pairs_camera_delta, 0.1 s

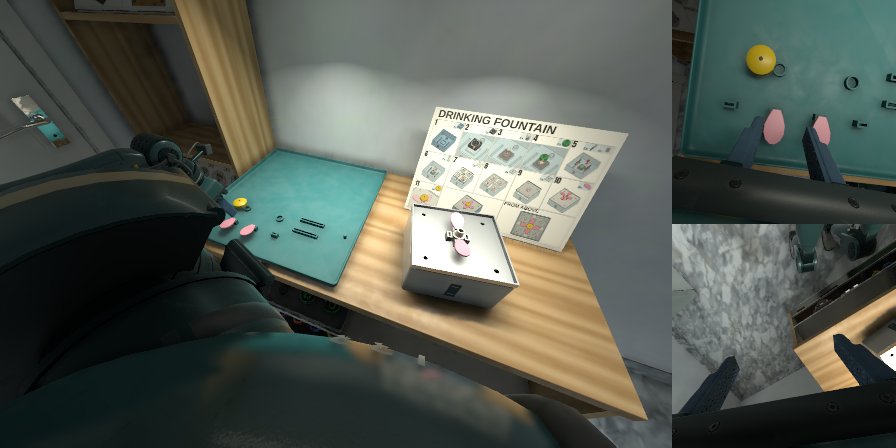R 396 179 54, 0 70 71, -73 -49 48, 110. L -301 -40 601, 15 45 88, 90 30 -31, 46. Base. Head 43 46. Camera 484, 0 -70 -71

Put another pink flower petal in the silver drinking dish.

R: position x=+0 y=+0 z=+0 | L: position x=-10 y=+8 z=+10 rotation rx=+0.6 ry=-1.9 rz=-1.8 | base forward=+0 left=+0 turn_left=+0.0
